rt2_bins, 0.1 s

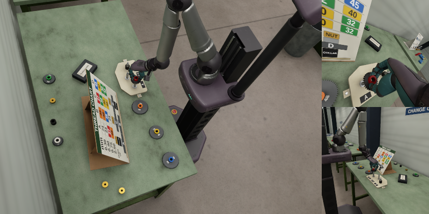R 336 -173 107, 0 0 -100, 69 -73 -1, 19, tips 15 27 124, 25 61 126, 7 60 125, -10 43 56, -22 42 51. Base. Camera 717 567 1335, -32 -37 -87, -91 36 18

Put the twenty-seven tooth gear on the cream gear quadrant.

0 128 128 125 128 128 127 246 128 128 128 128 128 128 128 128 128 128 128 128 128 128 128 128 128 128
